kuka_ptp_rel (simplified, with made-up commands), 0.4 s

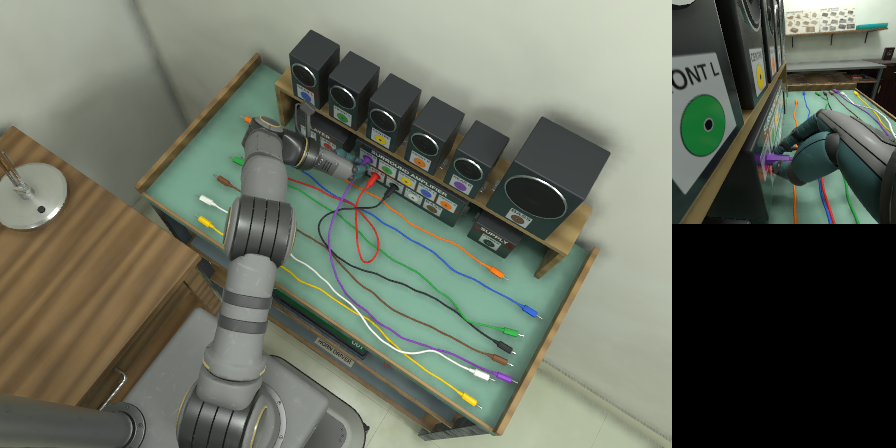R joints -18 57 19 77 101 -81 13, 588 105 85, 72 -24 -66, -27 -96 5, 0, tips 7 32 103, 14 51 107, 6 38 53. Torso joints 589. Base. Camera 111 -148 1062, 32 21 -92, 56 -83 0

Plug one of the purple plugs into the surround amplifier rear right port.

PTP_REL {A1 1.92, A2 -8.01, A3 0.05, A4 12.39, A5 -5.47, A6 7.12, A7 1.26}
GRIP(7.3)
SET_thumb({thumb_x 0.5, thumb_y -7.0, thumb_z 0.2})
SET_index({index_x -1.0, index_y 6.7, index_z -0.7})
SET_middle({middle_x 0.0, middle_y 0.0, middle_z 1.1})
